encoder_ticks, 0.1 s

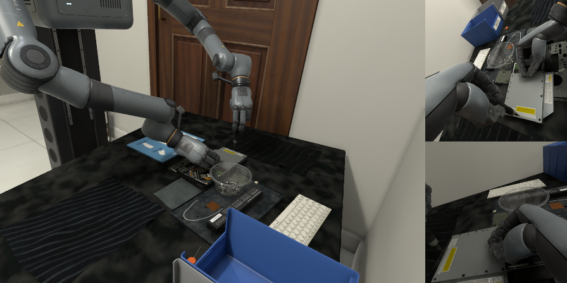R joints 35 13 -81 75 150 44 -26, 470 158 533, 25 74 -63, 95 -32 1, 0, tips 17 43 122, 24 54 125, 6 44 71, -13 41 63. L joints 3 65 -34 112 63 -37 -19, 478 271 621, 4 2 -100, -66 75 -1, 8, tips 16 -34 123, 25 -58 124, 6 -59 124, -14 -43 56. Torso joints 527. Base. Camera 883 -468 960, -50 74 -44, 81 59 7
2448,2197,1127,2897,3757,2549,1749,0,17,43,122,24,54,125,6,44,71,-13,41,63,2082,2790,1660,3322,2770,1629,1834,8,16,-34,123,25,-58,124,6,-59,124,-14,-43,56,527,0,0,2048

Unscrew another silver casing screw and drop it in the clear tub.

2448,2197,1127,2896,3757,2548,1749,0,16,43,122,24,52,124,6,44,72,-13,41,63,1972,2667,1737,3350,2430,1575,2167,0,22,-70,106,23,-40,116,6,-40,113,-13,-42,57,527,0,0,2048
